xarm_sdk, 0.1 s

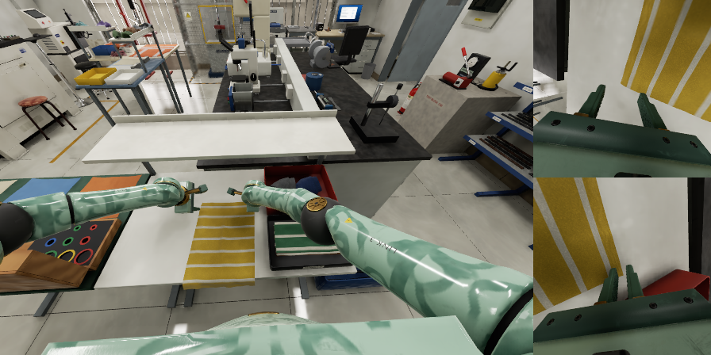R 571 39 26, 47 10 -87, 88 -3 47, 15. L 545 261 80, 46 -9 -88, -89 -2 -46, 58. Base. Head -3 48. Camera 112 -4 686, 67 -3 -74, -5 -100 0
right.set_servo_cartesian([571.4, 39.4, 25.9, 151.6, -6.1, 91.1])
right.set_gripper_position(119)
left.set_servo_cartesian([545.4, 261.3, 80.1, -152.2, -4.9, -91.4])
left.set_gripper_position(447)
base.move(0.0, 0.0, 0.0)
head.move(-2.9, 47.9)

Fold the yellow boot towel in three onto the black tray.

right.set_servo_cartesian([571.2, 39.5, 25.4, 151.5, -6.0, 91.1])
left.set_servo_cartesian([545.4, 261.5, 80.5, -152.2, -4.9, -91.4])
head.move(-3.1, 48.0)
